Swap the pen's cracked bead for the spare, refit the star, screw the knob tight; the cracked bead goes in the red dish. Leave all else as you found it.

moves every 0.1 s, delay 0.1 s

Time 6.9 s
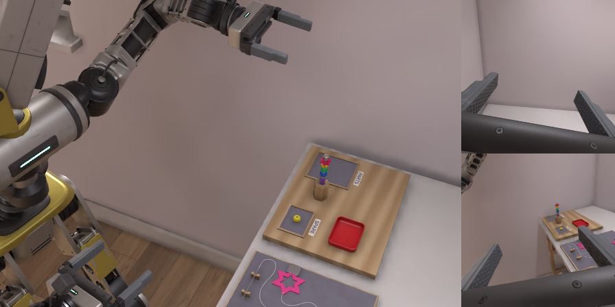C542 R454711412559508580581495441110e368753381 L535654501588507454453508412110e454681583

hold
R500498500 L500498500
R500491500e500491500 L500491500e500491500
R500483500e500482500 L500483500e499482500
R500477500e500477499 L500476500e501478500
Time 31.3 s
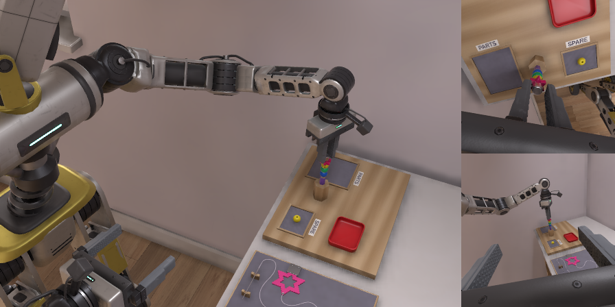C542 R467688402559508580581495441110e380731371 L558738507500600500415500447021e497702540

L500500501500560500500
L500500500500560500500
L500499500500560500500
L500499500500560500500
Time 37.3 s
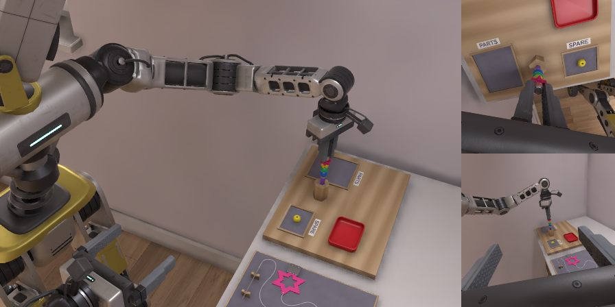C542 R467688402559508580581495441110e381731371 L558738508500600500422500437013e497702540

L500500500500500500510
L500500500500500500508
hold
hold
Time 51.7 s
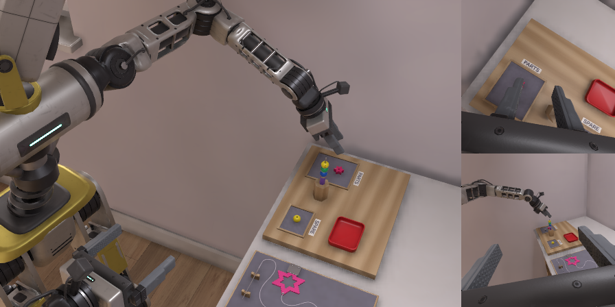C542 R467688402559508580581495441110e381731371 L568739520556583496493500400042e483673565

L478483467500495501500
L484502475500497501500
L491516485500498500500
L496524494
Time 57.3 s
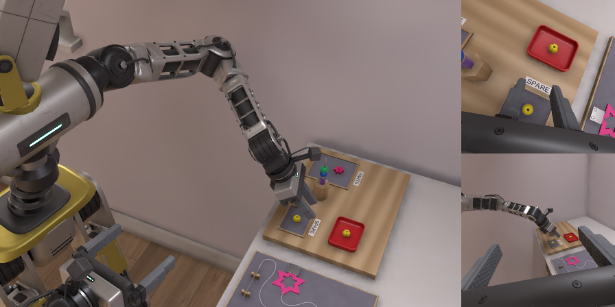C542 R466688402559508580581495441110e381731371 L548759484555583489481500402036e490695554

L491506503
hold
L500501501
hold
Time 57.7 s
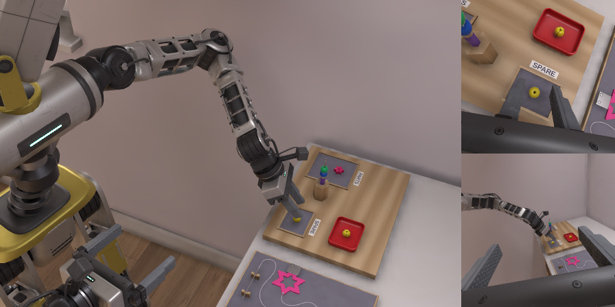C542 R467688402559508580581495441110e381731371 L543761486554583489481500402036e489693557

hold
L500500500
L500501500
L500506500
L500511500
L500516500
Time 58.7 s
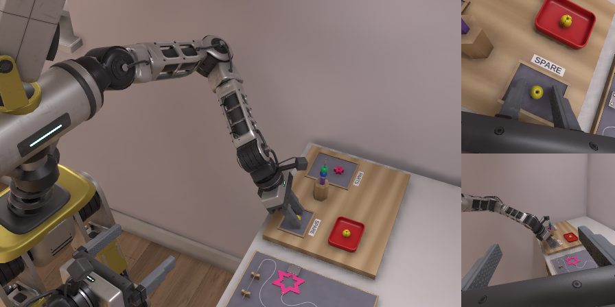C542 R467688402559508580581495441110e381731371 L543769486554584489481500402036e489697555

hold
hold
L500500500500500500479
hold
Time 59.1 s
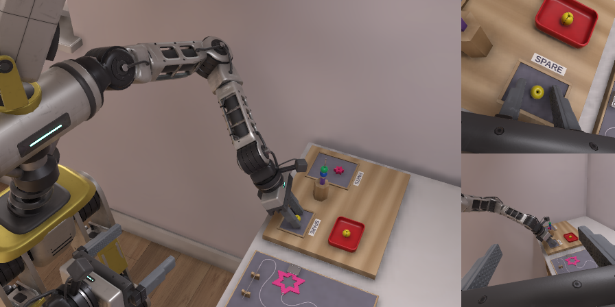C542 R467688402559508580581495441110e381731371 L543770486554584489481500402035e489698555

hold
hold
L500499500
L500496500500500500496
L500490501
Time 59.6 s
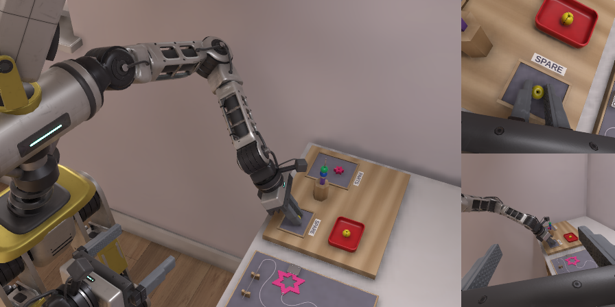C542 R467688402559508580581495441110e381731371 L543770486554584489481500402018e489698555

L502476503500499500500
L505462507501496500500
L509453515501494500500
L514449523500492500500
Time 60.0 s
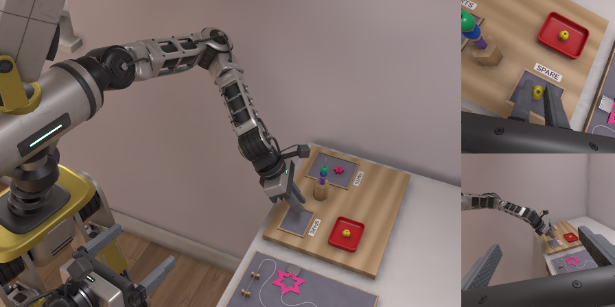C542 R467688402559508580581495441110e381731371 L545758488554584491484500401018e489693557

L518450530500491500500
L519456532500492500500
L517467529500494500500
L514477523500495500500
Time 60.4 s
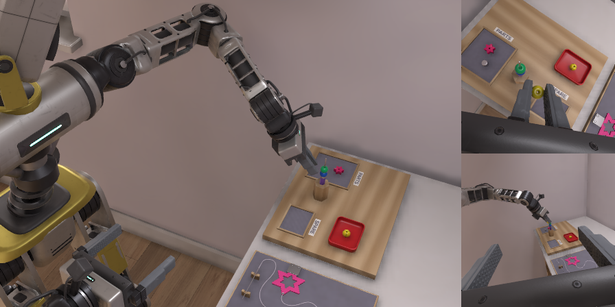C542 R467688402559508580581495441110e381731371 L552738501555583498496500400018e486679563

L510488516
L506496510
L503500505
hold
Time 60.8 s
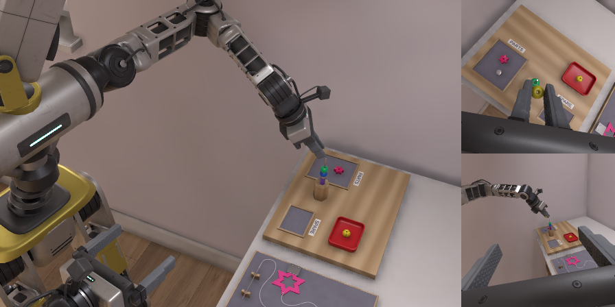C542 R467688402559508580581495441110e381731371 L555733507555584500499500400018e484674565

hold
hold
L504500499
L508501499500499500500
L511504499
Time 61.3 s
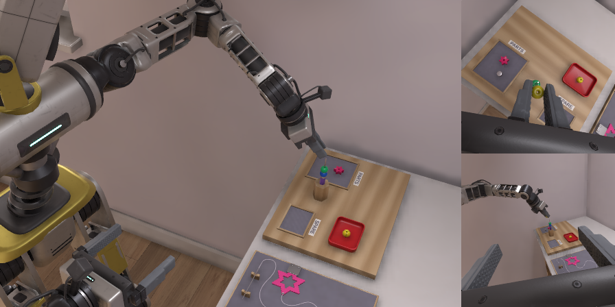C542 R467688402559508580581495441110e381731371 L557733507555584500499500400018e484674565

L510506499
L506508500
L502509500
L500514500
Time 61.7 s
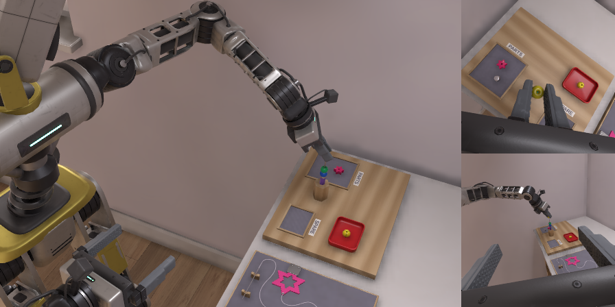C542 R467688402559508580581495441110e381731371 L560736507555584500500500400018e486678563

L500517500
L500517500
L500513500
L500507500
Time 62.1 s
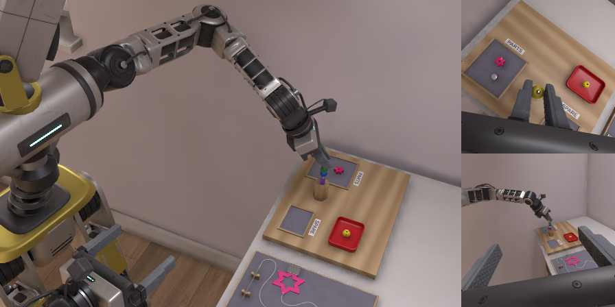C542 R467688402559508580581495441110e381731371 L560743507555584500500500400018e486680563

hold
hold
L500500500500500500524
hold
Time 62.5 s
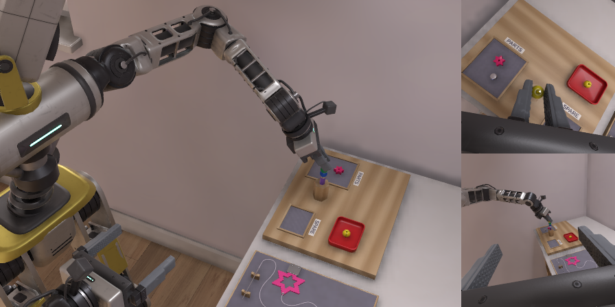C542 R467688402559508580581495441110e381731371 L560744507555583500500500400019e486681562

hold
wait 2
L500496500
L500491500
L500482500
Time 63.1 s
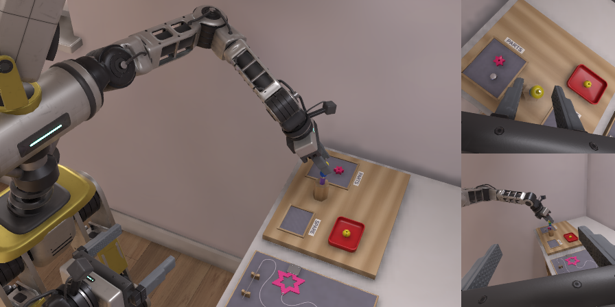C542 R467688402559508580581495441110e381731371 L560743507555583500500500400042e486680562

L501476502
L506476509500502500500
L513483518500503500500
L521502531500505500500
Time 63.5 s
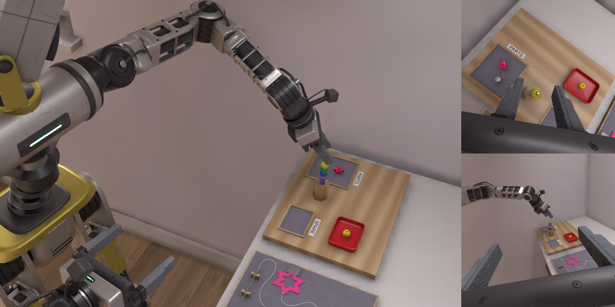C542 R467688402559508580581495441110e381731371 L561735509555584500499500400042e485677564

L526524539500507500500
L526542538500509500500
L521549532500509499500
L514547521500507499500
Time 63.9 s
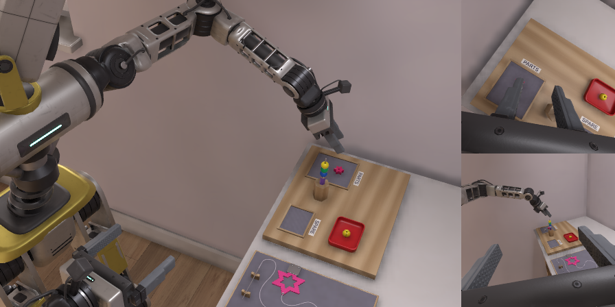C542 R467688402559508580581495441110e381731371 L571742523555584494489500401042e484675565

L507539512500504499500
L503528505500502500500
L501517501500501500500
L500508500
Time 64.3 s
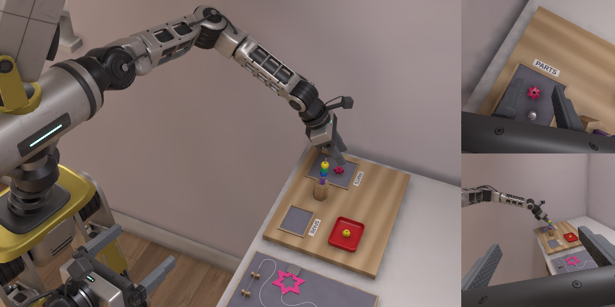C542 R467688402559508580581495441110e381731371 L575759530555583490482500402042e486682563

hold
hold
hold
L500505500
L500511500
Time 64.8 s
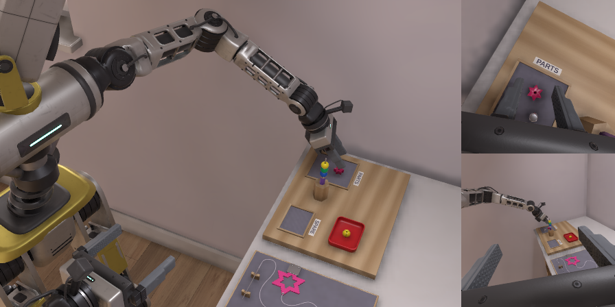C542 R467688402559508580581495441110e381731371 L575761530555583490482500402042e486683562

L499517500
L499518499
L500515500
L500510500
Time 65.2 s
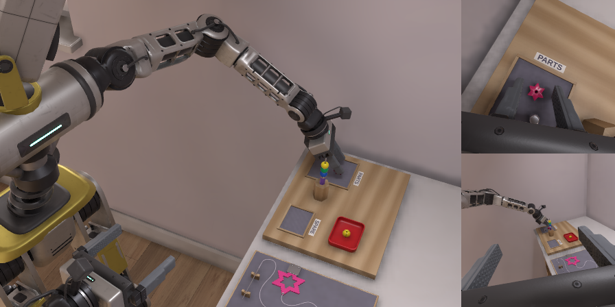C542 R467688402559508580581495441110e381731371 L575767530555583490482500402042e487687561

L500505500
L500502500
hold
hold
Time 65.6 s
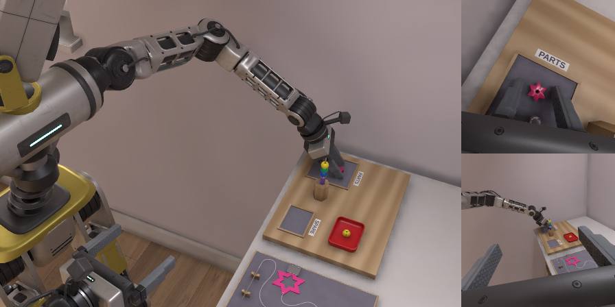C542 R467688402559508580581495441110e381731371 L575770530555583490482500402042e487689560

L499500500500500500478
hold
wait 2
L501499500
L501496500500500500496
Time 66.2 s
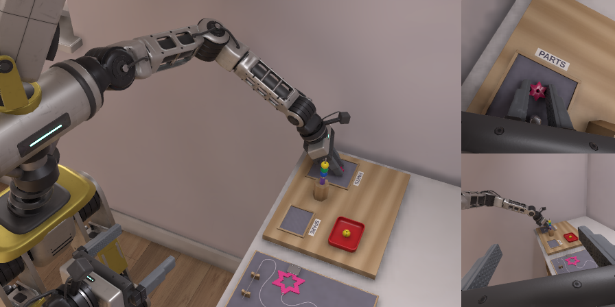C542 R467688402559508580581495441110e381731371 L575770530555583490482500402023e487688560

L500490500
L499476499500498500500
L498462498500495500500
L495450494500492500500
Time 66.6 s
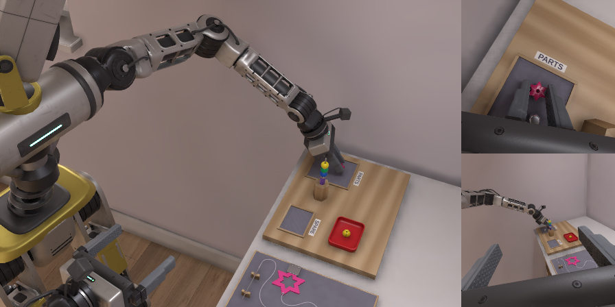C542 R467688402559508580581495441110e381731371 L575765530555583490483500401023e486685562

L491445490500489500500
L485446483500488500500
L478452476500487500500
L471463468500488501500
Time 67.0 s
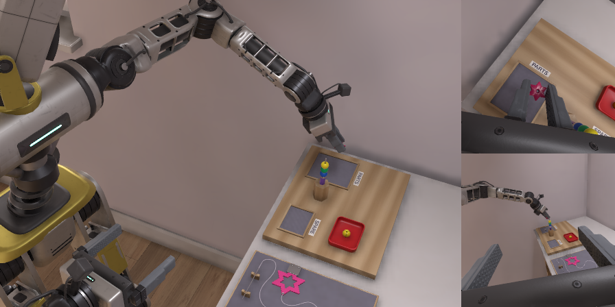C542 R467688402559508580581495441110e381731371 L571743525556583499497500400023e484674565

L468476464500489501500
L472490467500492500500
L478500475500494500500
L486505484
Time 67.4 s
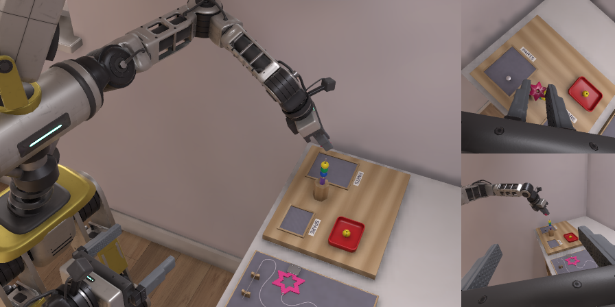C542 R467688402559508580581495441110e381731371 L558731511556583508513500401023e485676564

L492507491
L497505496500499500500
hold
hold
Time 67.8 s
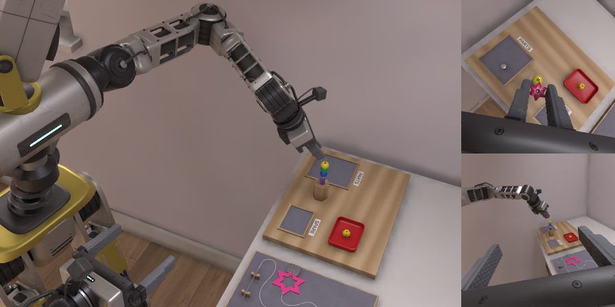C542 R467688402559508580581495441110e381731371 L554733507555583510517500401023e486679563

hold
L505500501
L511502502
L513504502
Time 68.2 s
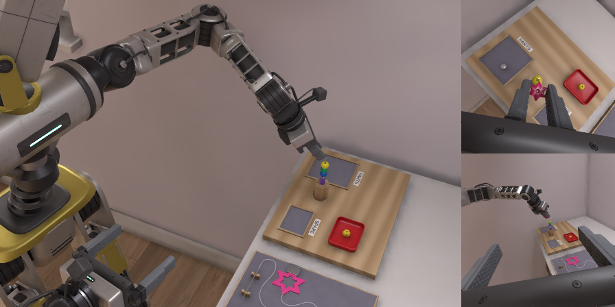C542 R467688402559508580581495441110e381731371 L555733507555583510517500401023e487680562

L512506502
L507508501
L502510500
L500512500
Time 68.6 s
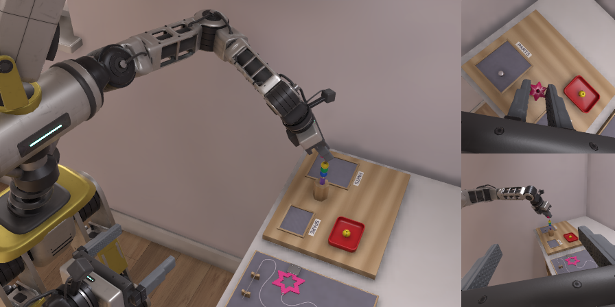C542 R467688402559508580581495441110e381731371 L560736508555583510517500401023e488682561

L499512500
L499508500
L500503500
hold
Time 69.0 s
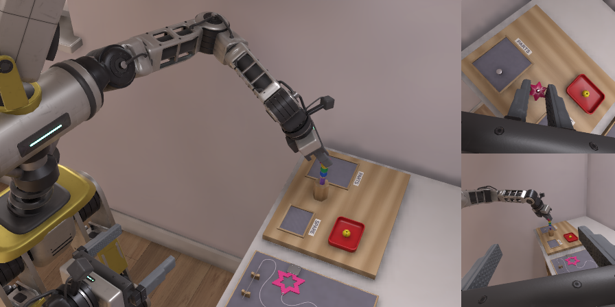C542 R467688402559508580581495441110e381731371 L559740508555583510517500401023e488684561

hold
L500500500499501500519
hold
L500500500500500500500
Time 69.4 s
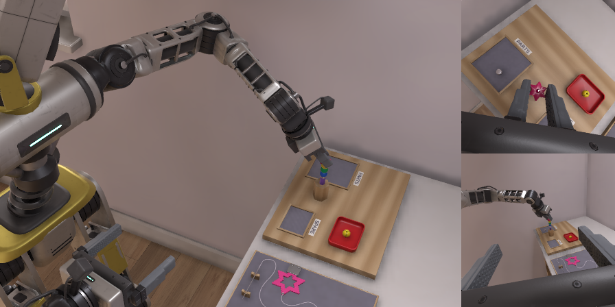C542 R467688402559508580581495441110e381731371 L560740508555583509516500401032e488683561

L500500500
L500499500
L500491500
L500482501500498501500
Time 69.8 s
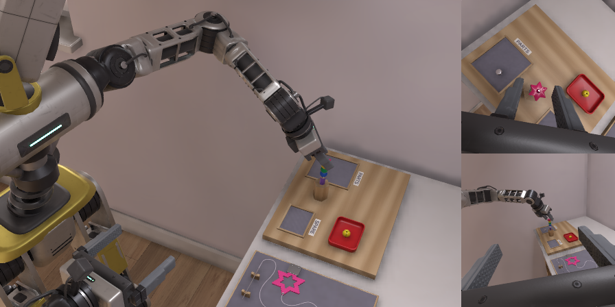C542 R467688402559508580581495441110e381731371 L560740508555583509516500401042e488683561

L502478508499491504500
L503482516498483507500e506499494
L505497524496473510500
L506512530494466513500
